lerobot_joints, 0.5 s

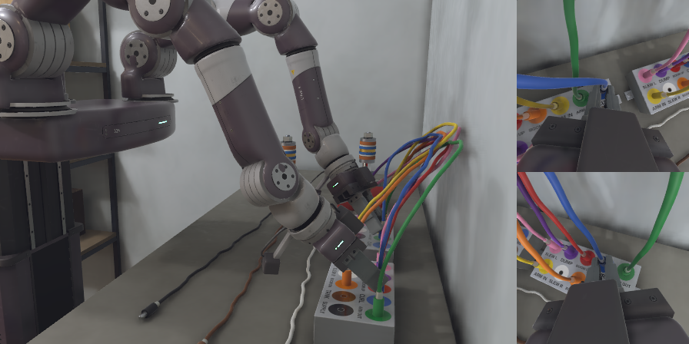R joints 4 43 60 52 123 28 -152, 600 -141 966, 63 35 -69, 49 -87 0, 12. L joints -1 62 15 88 141 29 -166, 600 113 967, 59 -31 -75, -47 -88 0, 12. Torso joints 886. Base. Camera 612 -810 1257, -27 94 -20, 96 27 0
{"right_j1.pos": 4.3, "right_j2.pos": 43.2, "right_j3.pos": 60.3, "right_j4.pos": 52.0, "right_j5.pos": 123.4, "right_j6.pos": 28.4, "right_j7.pos": -151.7, "right_grip.pos": 13, "left_j1.pos": -0.8, "left_j2.pos": 61.9, "left_j3.pos": 14.6, "left_j4.pos": 88.4, "left_j5.pos": 141.0, "left_j6.pos": 29.2, "left_j7.pos": -166.0, "left_grip.pos": 13, "t1.pos": 886.2, "forward.pos": 0.0, "left.pos": 0.0, "turn_left.pos": 0.0}

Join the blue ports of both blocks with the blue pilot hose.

{"right_j1.pos": 4.4, "right_j2.pos": 45.2, "right_j3.pos": 60.0, "right_j4.pos": 50.4, "right_j5.pos": 123.5, "right_j6.pos": 28.4, "right_j7.pos": -151.8, "right_grip.pos": 0, "left_j1.pos": -0.8, "left_j2.pos": 63.4, "left_j3.pos": 14.6, "left_j4.pos": 87.0, "left_j5.pos": 141.2, "left_j6.pos": 29.2, "left_j7.pos": -166.2, "left_grip.pos": 0, "t1.pos": 886.1, "forward.pos": 0.0, "left.pos": 0.2, "turn_left.pos": 0.0}
